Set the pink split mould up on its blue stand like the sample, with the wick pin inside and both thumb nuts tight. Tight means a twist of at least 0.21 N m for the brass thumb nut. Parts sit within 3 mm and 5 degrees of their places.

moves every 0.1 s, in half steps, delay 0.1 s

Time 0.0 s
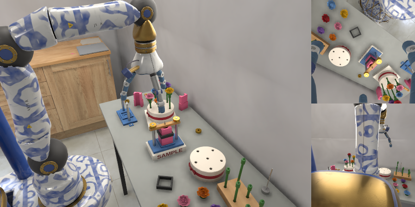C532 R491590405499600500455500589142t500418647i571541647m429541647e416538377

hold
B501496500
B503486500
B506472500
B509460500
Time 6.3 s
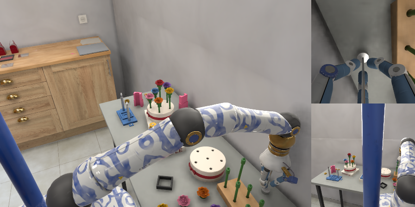C532 R591670384499600500408499540013t500487648i514507648m486508648e515588361

Ri496498499m504498499
hold
Ri497498499m502499499
Ri496497498m503498499
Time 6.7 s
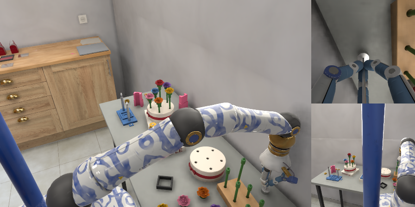C532 R591670384499600500408499540002t500491647i508505647m492505647e515588361

Rt500502499i495497497m504498498
Ri494497497m505497498
Rt500503498i494497496m505498497
R498496499t500504498i493497496
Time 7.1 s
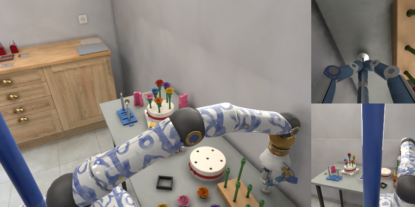C532 R591670384499600500408499540001t500491647i507504647m493504647e515588361

R498486499
R497472501
R495450501
R488430500
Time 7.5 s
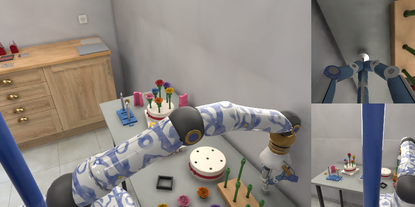C532 R590666384499600500408499540000t500492646i507504646m492504647e514585361

R478412501500502500500
R469400500
R466392503
R463390504e461448503
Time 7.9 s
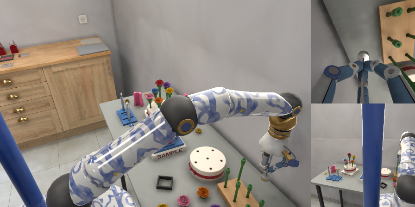C532 R585647384500600500409500541000t500492646i507504646m492504647e507574360

R460392504
R457394505
R453398500
R452402499
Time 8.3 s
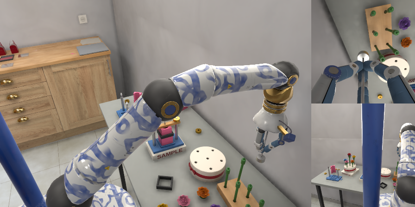C532 R578627385500600500409500541000t500492646i507504646m492504647e501566360

R453414500
R461430500
R470450499
R479466499
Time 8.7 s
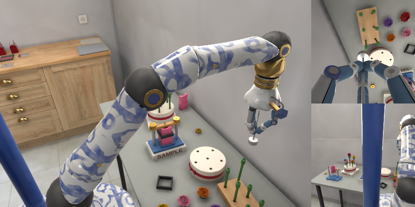C532 R568608385500600500409500541000t500492646i507504646m492504647e492557358

R488484500
hold
hold
hold
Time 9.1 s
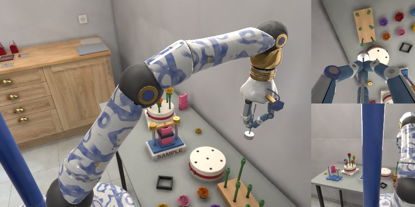C532 R566605385499600500409499541000t500492646i507504646m492504647e491556358

B500501500
B500505500
B501510500
B501516500
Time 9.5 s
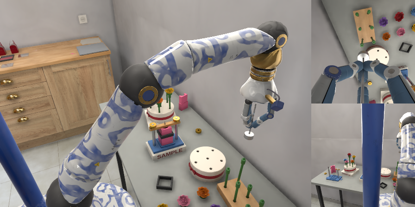C532 R566605385499600500409499541000t500492646i507504646m492504647e491556358

B502521500
R500498500 B502526500
B502531500
B502536500
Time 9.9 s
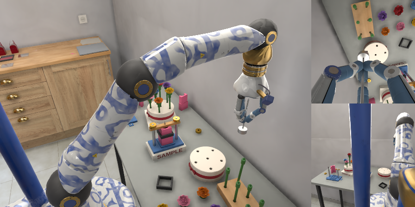C532 R562605395499600500409499541000t500492646i507504646m492504647e486556369

B503540500
B503544500
B503547500
B503551500
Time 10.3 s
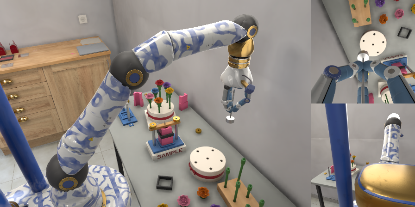C532 R556605408499600500409499541000t500492646i507504646m492504647e481556381

B504554500
B504556500
B504558500
B504560500
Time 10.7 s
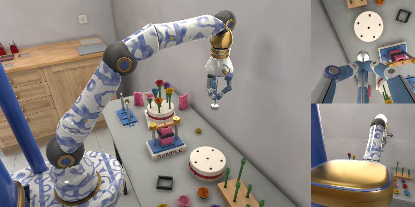C532 R547605432499600500409499541000t500492646i507504646m492504647e470556408

B504561500
B504562500
B504562500
B504561500
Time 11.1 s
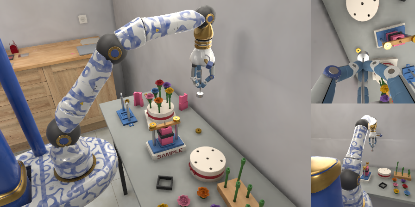C532 R537605456499600500409499541000t500492646i507504646m492504647e460556432

B504560500
B504559500
B504558500
B504555500
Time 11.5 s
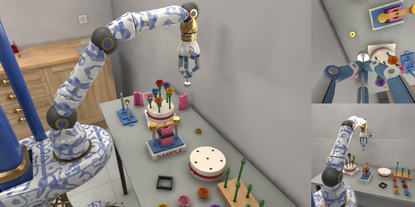C532 R528605477499600500409499541000t500492646i507504646m492504647e453556449

B504552499
B503549500
B503546500
B503542500
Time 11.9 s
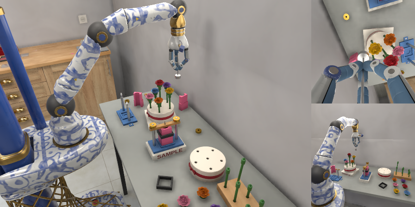C532 R519605500499600500409499541000t500492646i507504646m492504647e443556475

B503538500
B502533500
B502528500
B502523500
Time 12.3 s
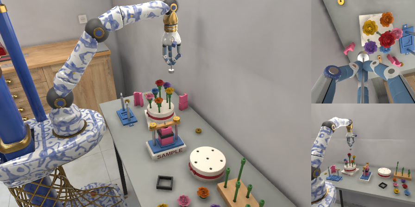C532 R513605513499600500409499541000t500492646i507504646m492504647e439556485

B501518500
B501513500
B500508500
hold
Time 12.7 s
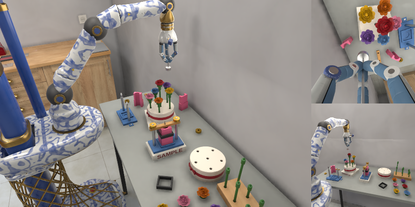C532 R510605520499600500409499541000t500492646i507504646m492504647e435556493

hold
hold
hold
hold
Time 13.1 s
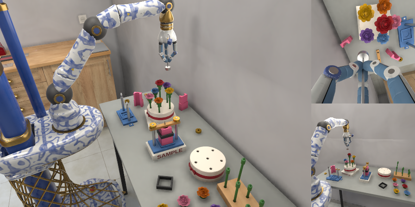C532 R510605520499600500409499541000t500492646i507504646m492504647e435556493

hold
R486502503
R470508508500502500500
R446514512500504500500
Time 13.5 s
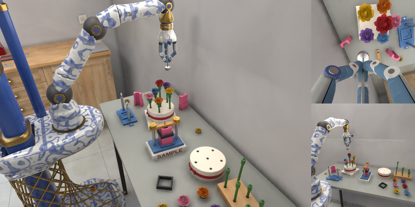C532 R509605521499600500409499541000t500492646i507504646m492504647e434556493

R429520514500504500500
R408532513500506500500
R397542509500508500500
R394552498500510500500
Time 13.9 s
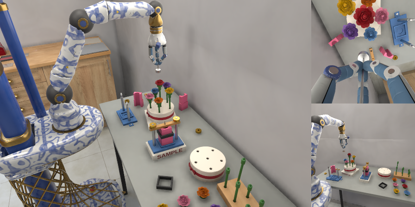C532 R492611524500600500410500545000t500492646i507504646m492504647e416545490

R399562486501510503500
R406572479501510503500
R411576473499512502500
R416580469499512502500
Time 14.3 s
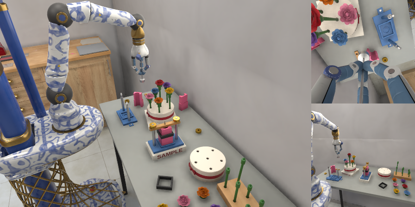C532 R472625521500600500414500551000t500492646i507504646m492504647e401540484

R419582468499512502500
R423588468499510502500
R431590471499510502500
R452586479
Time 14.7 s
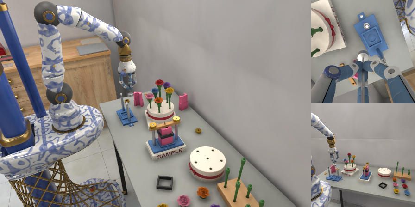C532 R455643514500600500419500558000t500492646i507504646m492504647e394538481

R472578488502504501500
R489562496
R497540498
R498518499
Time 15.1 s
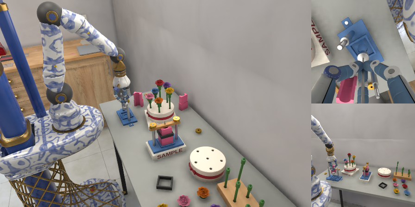C532 R450659512499600500420499561000t500492646i507504646m492504647e399539483

R500506500
hold
hold
hold
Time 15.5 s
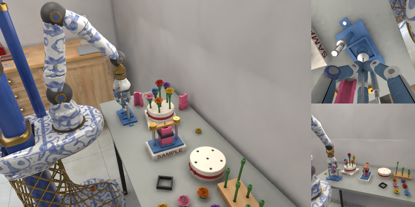C532 R450660512499600500420499560000t500492646i507504646m492504647e400539484

hold
R501500498
R505502496
R505504496
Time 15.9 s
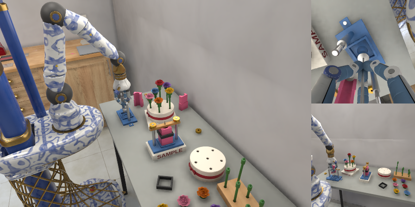C532 R450660512499600500420499560000t500492646i507504646m492504647e400539484

R503506499
R500508500
R500508500
R500510500
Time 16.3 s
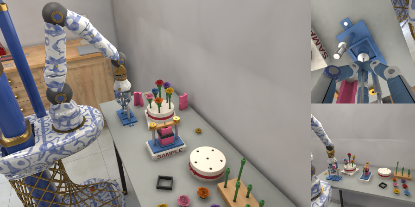C532 R450662511499600500420499560000t500492646i507504646m492504647e402540484

R500510500
R500510500
R498510499
R498512499
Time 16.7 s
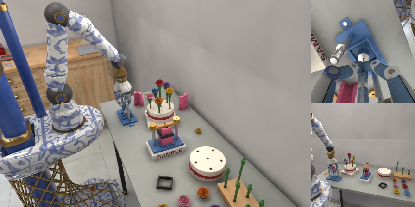C532 R450664511499600500420499560000t500492646i507504646m492504647e403540485

R500512500
R500512500
R500510500
R500510500
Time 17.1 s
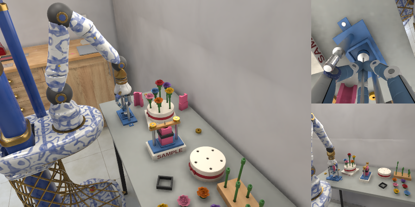C532 R450666511499600500420499560000t500492646i507504646m492504647e405541486

R500510500
R500508500
R500504500
R500498500
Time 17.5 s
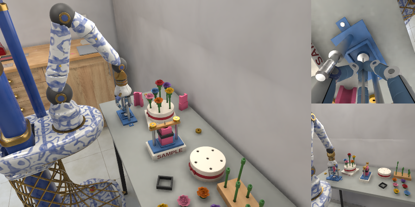C532 R450668511499600500420499560000t500492646i507504646m492504647e407541487

Rt500500501i501500500m501500500
Ri501500501
Ri501500501m502500500
Rt500501499m504499499
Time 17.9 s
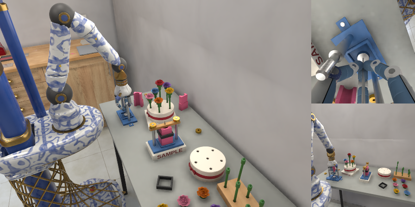C532 R450668511499600500420499560002t500491647i508505647m492504647e407541487

Rt500501498i498499500
Rt500492498i502501500m498502499
Ri503502500m494504500
Rt500480506i504502500
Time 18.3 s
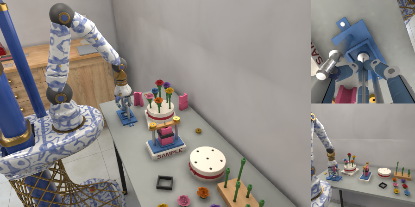C532 R450668511499600500420499560003t500490646i509505648m493505647e407541487

Rt500479506i502501500m495502501
Rt500479504m499500500
Rt500483501i500500499
Rt500484499
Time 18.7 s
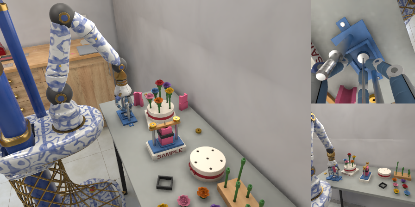C532 R450668511499600500420499560025t500466651i512506648m487508647e407541487

Rt500484499m501499500
Rt500484498
Rt500484497
Rt500485496
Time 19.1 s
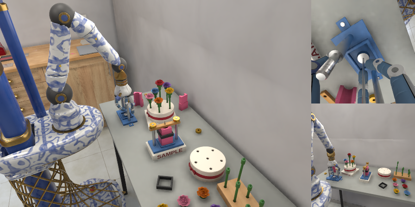C532 R450668511499600500420499560038t500446650i512506647m488507647e407541487

hold
hold
R499486502
R496468502
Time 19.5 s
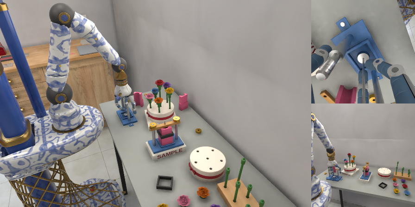C532 R450668511499600500420499560047t500432647i512506647m488507647e407541487

R496442502
R499424502
R502412501
R503410507499498502500
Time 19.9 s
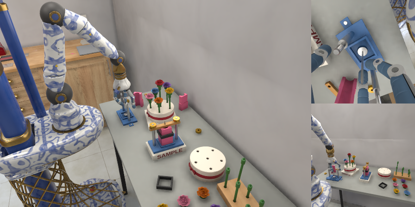C532 R450655512500600500420499560048t500431646i512506647m488507647e395538481

R508424526499492502500
R515444549500486500500
R525468575500478500500
R531488593500472500500
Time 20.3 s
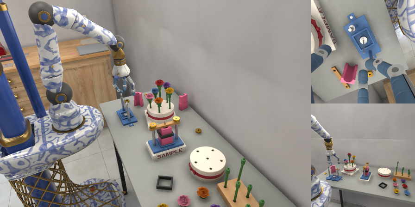C532 R452640519500600500416500555048t500431646i512506647m488507647e394538482

R532514598500470500500
R528536591500472500500
R521554566502480501500
R512560542503488499500
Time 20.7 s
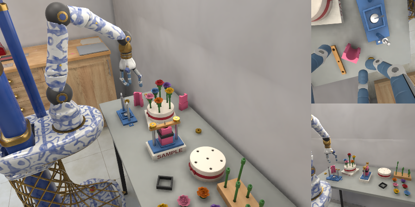C532 R457643536499600499408500538048t500431646i512506647m488507647e404541490

R508552518
R501540505501498498500
R500522500
hold
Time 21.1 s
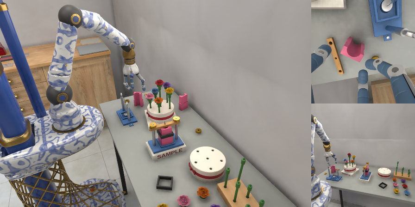C532 R459654542499600499406499533048t500431646i512506647m488507647e412544495

hold
hold
R499508497500498500500
R498516496500496500500
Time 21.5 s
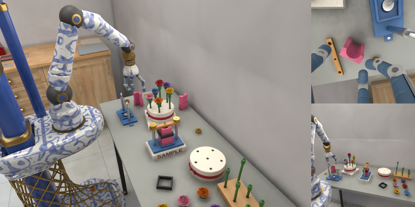C532 R459655542499600500406500533048t500431646i512506647m488507647e412545496

R498520499
R500522500
R500522500
R500522500
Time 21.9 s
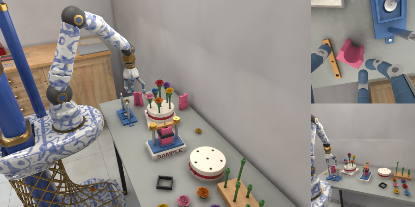C532 R459659541499600500405499531048t500431646i512506647m488507647e414546497

R500520500
R500516500
hold
R498502499
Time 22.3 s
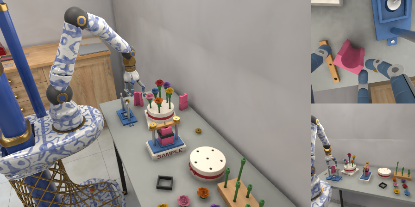C532 R459663541499600500405499531048t500431646i512506647m488507647e416547498

hold
hold
Rt500514500i492496497m508495497
Rt500525501
Rt500515504
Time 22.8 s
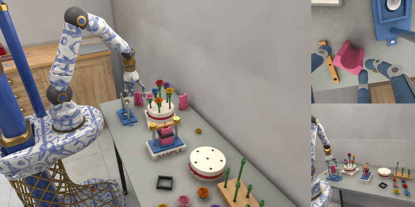C532 R459663541499600500405500531037t500439647i508505646m492505646e416547498

Rt500508504
Rt500508504i494495498m504497498
Rt500508504i492493496m503497498
Rt500512502i491492495
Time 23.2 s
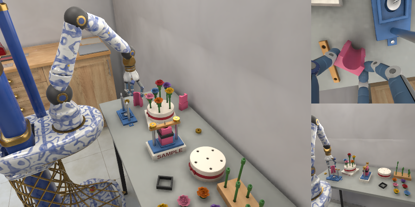C532 R459663541500600500405500531031t500446651i507505646m493505646e416547498

Ri490490492
Ri490488492
Ri491487491m507495496
Ri499497498m504497498
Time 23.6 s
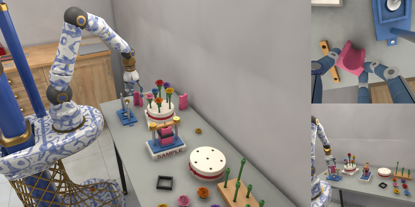C532 R459663541500600500405500531030t500447653i505505646m492505646e416547498

Ri498495497
R500500500i498493496m506496497
R500488500i496490494m509493494
R500472500502504501500i494488493m511490492
